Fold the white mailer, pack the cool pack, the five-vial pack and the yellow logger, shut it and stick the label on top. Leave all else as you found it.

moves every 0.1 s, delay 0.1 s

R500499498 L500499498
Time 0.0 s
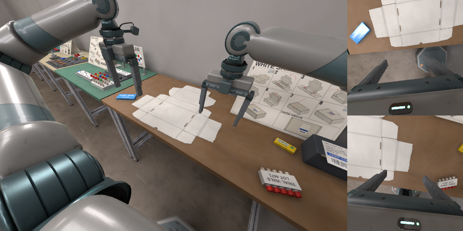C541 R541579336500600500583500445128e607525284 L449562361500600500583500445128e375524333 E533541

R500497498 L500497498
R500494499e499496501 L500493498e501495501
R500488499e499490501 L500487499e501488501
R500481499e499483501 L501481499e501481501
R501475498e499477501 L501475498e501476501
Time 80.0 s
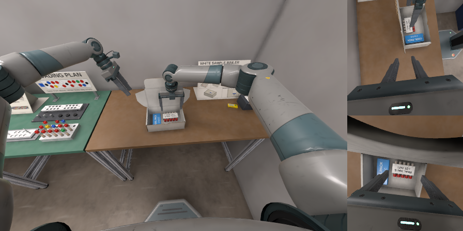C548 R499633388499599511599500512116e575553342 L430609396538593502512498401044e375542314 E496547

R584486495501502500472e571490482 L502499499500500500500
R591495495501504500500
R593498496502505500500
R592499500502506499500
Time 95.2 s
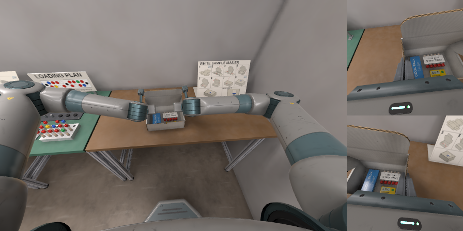C548 R511630383492562578600502509002e601581330 L456630377490562578599499514002e382563320 E496547

R503520490525500502500 L500520490525500504500e514544501
R502517492521500501500 L500517492521500503500
R501511494514500501500 L500511494514500502500
hold
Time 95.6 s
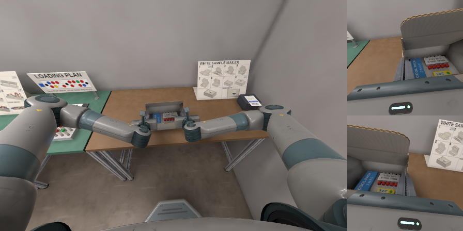C548 R511636380490540591599501511002e601593325 L456636374489540591599499513002e386576320 E496547

R501501498503500500500
hold
hold
hold
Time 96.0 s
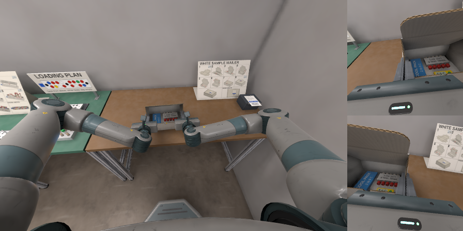C548 R512637380489537592599501511002e601594325 L456637374489538592599499512002e387577320 E496547

R500499499500501500520
hold
hold
hold
R501497494
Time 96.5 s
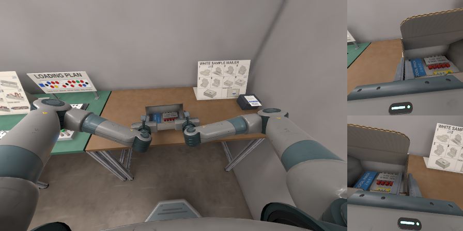C548 R512637380490538592599501510022e601594325 L456637374488538592599499513002e387577320 E496547

R502493483
R503488471
R504484463e502502498
R507483465e505499499
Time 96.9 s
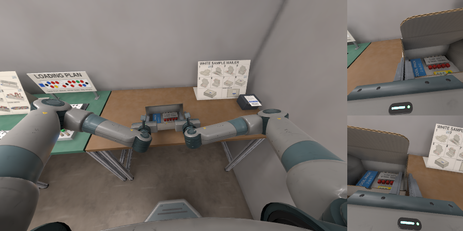C548 R512634375490538592599501510022e602596324 L456637374488538592599499513002e387577320 E496547

R513484477
R520483489499498496500
R528480498494494486500
R530475502490489477500e532443504
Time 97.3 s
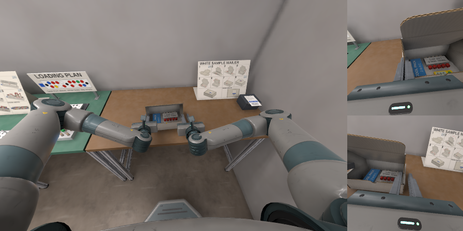C548 R517629368490538592599499511022e607591323 L456637374489538592599499513002e387577320 E496547

R529470506487485470500e528426507
R522466510485483468540
R513462514484481468540
R505460517484479469522
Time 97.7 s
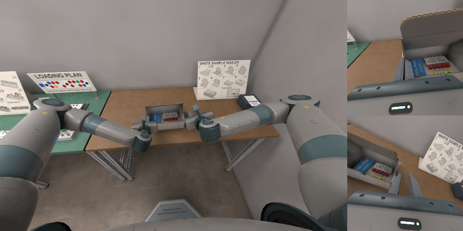C548 R526620370490554584591470530057e615567326 L456637374488538592599499513002e387577320 E496547

R500460519484477471500
R495461519484476472500
R489461518483475473500
R481465515483473474500e475439508
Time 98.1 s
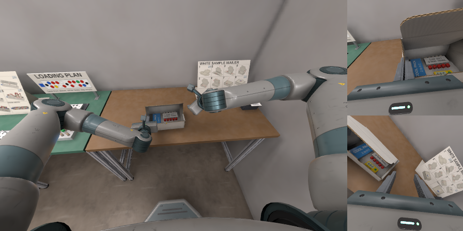C548 R526608377492571570566451557064e614543327 L456637374488538592599499513002e387577320 E496547

R471472510483472476500e464449512
R463482505483470478500e456461515
R458491501484469479500e451472517
R456496499484469481500
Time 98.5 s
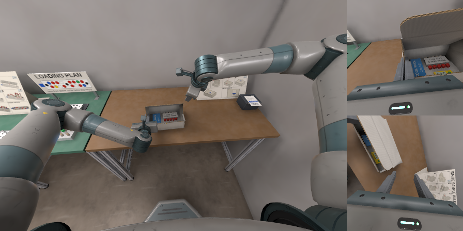C548 R517599381494585552529451583064e602528331 L456637374488538592599499513002e387577320 E496547

R456499497485470484500
R457499496488476488500
R459500496492485493500
R463500496497493497500
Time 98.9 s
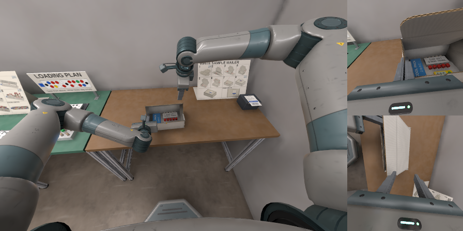C548 R503599380496593536493464593064e586524336 L456636374488538592599499513002e387577320 E496547

R468500497
R476500497
R486499498
hold
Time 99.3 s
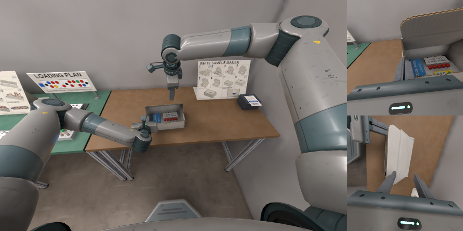C548 R492599380496594534489466593064e577525338 L456636374488538592599499513002e387577320 E496547

R499499499
hold
hold
R501506492e501500500
R502513486
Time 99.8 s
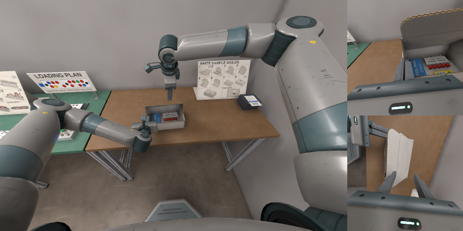C548 R491599380496594534489466593064e577525338 L456636374488538592599499513002e387577320 E496547

R503520479
R504524477
R503528478
R503533483
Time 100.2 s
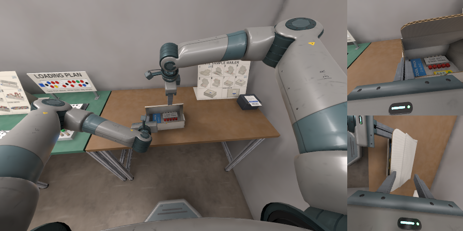C548 R492605374496594535489465593063e578527339 L456637374489537592599499513002e387578320 E496547

R502536490
R501537497
R500533504
R500528509
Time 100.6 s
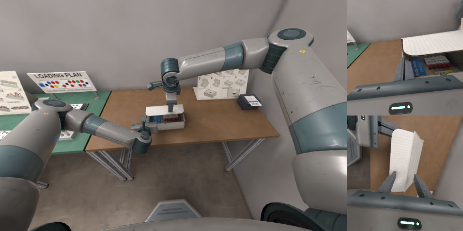C548 R492616371495594535489465593063e578534340 L456637373489536593599499512002e387578319 E496547

R500522512
R500517514
R500511511
hold
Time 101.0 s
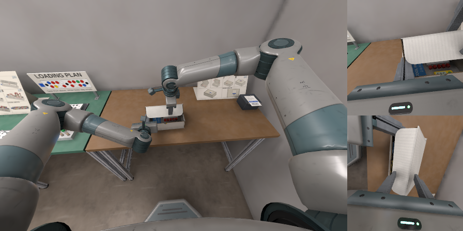C548 R492622375496594534489466593064e577538341 L456637374488537592599500513002e388578320 E496547

hold
hold
hold
hold
